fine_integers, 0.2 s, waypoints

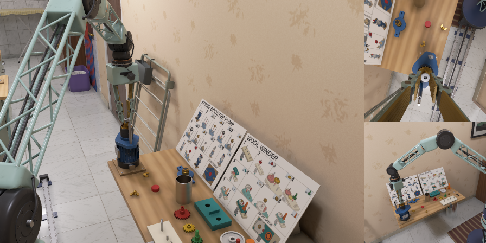R 958 185 264, 0 -1 -100, -76 65 0, 25. Base. Camera -425 -557 913, 87 29 -40, 32 -95 0
95842,18493,26412,13156,-28498,92,2463,0,0,0

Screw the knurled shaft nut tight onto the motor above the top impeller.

95842,18493,26012,13020,-28521,-7,1643,-3,26,-4
